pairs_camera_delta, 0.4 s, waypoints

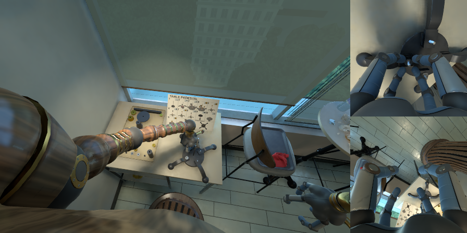R 557 394 659, 0 55 84, -95 -26 17, 80, tips 0 -50 179, 50 0 179, 0 50 179, -50 0 179. L 117 245 1188, 8 66 75, 93 22 -29, 32, tips 0 27 178, 26 1 178, -1 -25 178, -25 0 179. Base. Camera 2052, 0 -55 -84

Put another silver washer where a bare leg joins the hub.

R: position x=+0 y=+0 z=+0 grip=-1 thumb thumb_x=+0 thumb_y=+0 thumb_z=+0 index index_x=+0 index_y=+0 index_z=+0 middle middle_x=+0 middle_y=+0 middle_z=+0 ring ring_x=+0 ring_y=+0 ring_z=+0 | L: position x=-1 y=-13 z=-13 grip=+7 thumb thumb_x=+0 thumb_y=+0 thumb_z=+0 index index_x=+6 index_y=-1 index_z=+1 middle middle_x=+1 middle_y=-7 middle_z=+1 ring ring_x=-2 ring_y=+0 ring_z=+0 | base forward=+0 left=+0 turn_left=+0.0
